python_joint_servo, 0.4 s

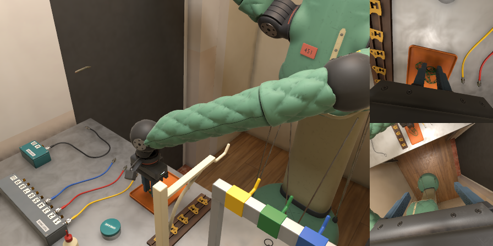R joints 145 51 -105 121 134 -98 68, 507 -197 1432, 0 0 -100, 0 -100 0, 110. L joints 102 7 -124 78 -70 62 -111, 852 -108 899, -1 0 -100, 11 -99 0, 24. Torso joints 701. Camera 1244 470 1621, -56 -61 -56, -74 67 1
right.servo_j([2.538, 0.888, -1.826, 2.108, 2.332, -1.712, 1.195])
right.gripper.move(0.110)
left.servo_j([1.774, 0.114, -2.164, 1.353, -1.215, 1.077, -1.938])
left.gripper.move(0.024)
torso.move(0.701)

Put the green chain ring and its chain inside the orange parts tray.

left.servo_j([1.765, 0.112, -2.166, 1.346, -1.222, 1.071, -1.940])
left.gripper.move(0.021)
